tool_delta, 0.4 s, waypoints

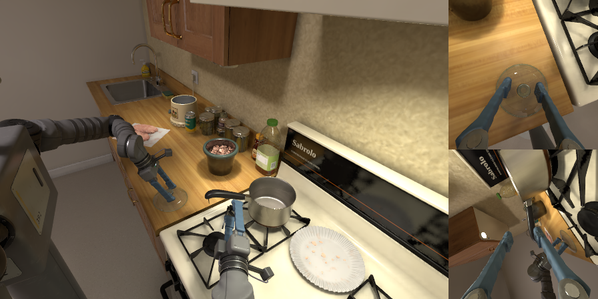R 38 529 472, 3 7 100, -30 95 -6, 50. L -200 667 699, 45 89 5, 11 0 -99, 55. Camera 704, 1 55 84, 100 -2 0

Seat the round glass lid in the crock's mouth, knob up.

R500500500 L500500499500500500445
